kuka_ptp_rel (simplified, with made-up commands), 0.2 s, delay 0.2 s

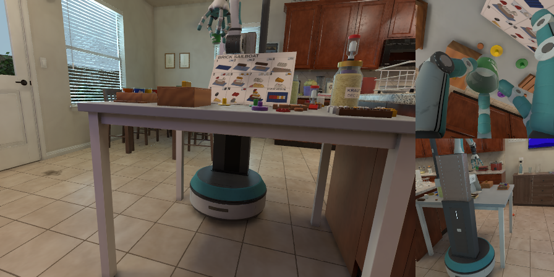R joints -2 4 114 -3 56 -59, 528 7 1174, 12 -4 -99, 46 89 2, 41, tips 0 -30 147, 89 -29 145, 16 21 146, -18 24 147, -90 -29 145. Torso joints 759. Base. Camera 1585 298 888, -94 -28 -21, -30 95 3

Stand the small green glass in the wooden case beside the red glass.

PTP_REL {A1 5.55, A2 4.67, A3 -1.58, A4 0.67, A5 -3.00, A6 -9.03}
GRIP(26.8)
